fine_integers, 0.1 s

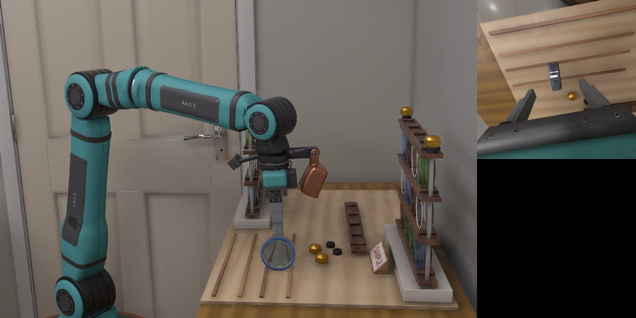R 701 -202 117, 4 2 -100, -28 96 1, 85. Camera 1047 -1423 560, -32 92 -23, 95 33 -3
70055,-20203,11727,-4383,30677,247,8479

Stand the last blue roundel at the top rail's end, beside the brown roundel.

69964,-20102,11196,-3377,31226,-30,8479
